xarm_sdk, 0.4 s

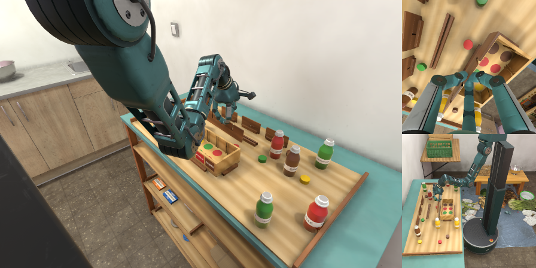R 544 88 148, 4 4 -100, -96 27 -2, 0, tips 0 -12 153, 6 4 150, -6 3 151. Base. Camera -79 -257 577, 66 49 -57, 57 -82 -4
arm.set_servo_cartesian([544.3, 87.8, 148.3, -178.6, 2.5, -105.6])
arm.set_gripper_position(2)
arm.move_thumb(0.0, -11.7, 152.6)
arm.move_index(6.2, 3.6, 149.9)
arm.move_middle(-5.7, 3.3, 151.3)
base.move(0.0, 0.0, 0.0)

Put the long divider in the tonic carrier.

arm.set_servo_cartesian([470.9, 108.4, 151.0, -178.3, 3.9, -105.6])
arm.set_gripper_position(4)
arm.move_thumb(0.0, 4.6, 143.8)
arm.move_index(-7.7, -4.4, 140.8)
arm.move_middle(10.3, -6.7, 140.2)
base.move(-0.2, 0.0, 0.0)
